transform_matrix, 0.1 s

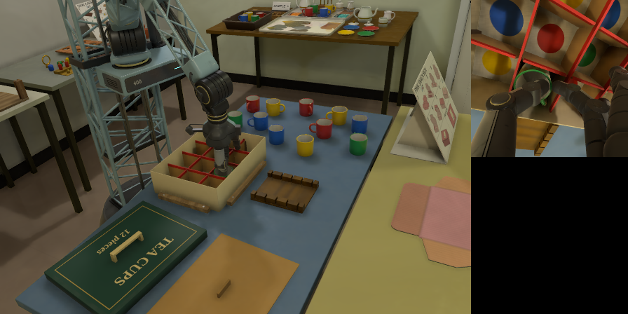R 682 -87 75, -10 11 -99, -60 78 14, 3, tips 0 -12 175, 30 100 175, 0 14 176, -30 97 176. Base. Camera 1525 -777 767, -64 56 -52, 69 72 -8
matrix: -0.792 -0.603 -0.098 0.682 -0.610 0.785 0.107 -0.087 0.012 0.145 -0.989 0.075; gripper: 0.003; thumb: 0.000 -0.012 0.175; index: 0.030 0.100 0.175; middle: 0.000 0.014 0.176; ring: -0.030 0.097 0.176
base: 0.000 0.000 0.000

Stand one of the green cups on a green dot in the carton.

matrix: -0.792 -0.603 -0.098 0.682 -0.610 0.785 0.107 -0.087 0.012 0.144 -0.989 0.084; gripper: 0.012; thumb: 0.000 -0.018 0.176; index: 0.030 0.107 0.171; middle: 0.000 0.020 0.177; ring: -0.030 0.105 0.172
